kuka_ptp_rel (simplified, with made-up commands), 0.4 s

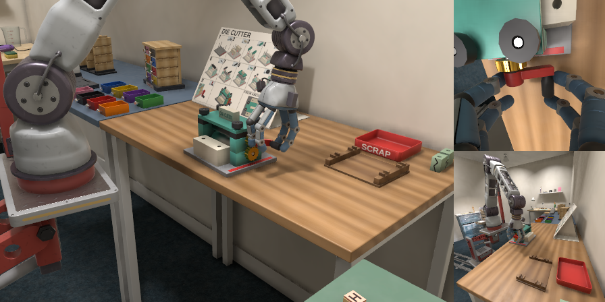R joints 16 32 107 -4 53 -15, 754 -147 898, -21 0 -98, 98 3 -21, 59, tips 18 -36 147, 18 39 147, -18 29 146, -18 -31 146. Torso joints 383. Base. Camera 182 -938 1279, 46 80 -38, 87 -50 0

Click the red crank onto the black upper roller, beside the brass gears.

PTP_REL {A1 -0.84, A2 -0.37, A3 0.70, A4 0.19, A5 -0.30, A6 0.72}
GRIP(43.7)
SET_thumb({thumb_x -0.1, thumb_y 2.0, thumb_z -0.5})
SET_index({index_x 0.0, index_y -3.5, index_z -0.1})
SET_middle({middle_x 0.0, middle_y -2.9, middle_z -0.4})
SET_ring({ring_x 0.0, ring_y 3.4, ring_z 0.0})
